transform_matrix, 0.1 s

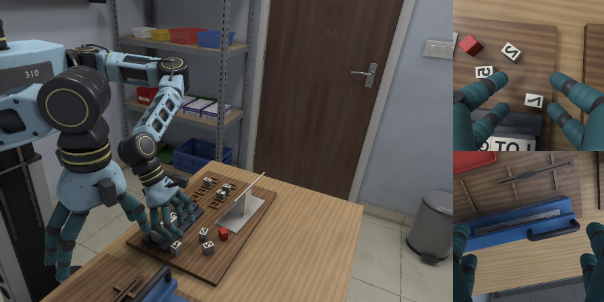R 590 -172 281, 0 0 -100, 21 98 0, 112, tips 19 -66 131, 19 66 131, -19 66 131, -19 -66 131. L 540 82 97, 49 7 -87, 12 -99 0, 41, tips 19 28 131, 19 -28 131, -19 -29 131, -19 29 131. Base. Camera 915 -397 623, -42 78 -46, 87 49 5
right matrix: -0.978 0.207 -0.004 0.590 0.207 0.978 0.000 -0.172 0.003 -0.001 -1.000 0.281; gripper: 0.112; thumb: 0.019 -0.066 0.131; index: 0.019 0.066 0.131; middle: -0.019 0.066 0.131; ring: -0.019 -0.066 0.131
left matrix: 0.863 0.124 0.489 0.540 0.106 -0.992 0.066 0.082 0.493 -0.005 -0.870 0.097; gripper: 0.041; thumb: 0.019 0.028 0.131; index: 0.019 -0.028 0.131; middle: -0.019 -0.029 0.131; ring: -0.019 0.029 0.131
base: 0.000 0.000 0.000

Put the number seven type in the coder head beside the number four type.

right matrix: -0.978 0.207 -0.004 0.590 0.207 0.978 -0.001 -0.172 0.003 -0.002 -1.000 0.281
left matrix: 0.868 -0.041 0.495 0.546 -0.032 -0.999 -0.026 0.073 0.495 0.007 -0.869 0.074; gripper: 0.040; thumb: 0.019 0.028 0.132
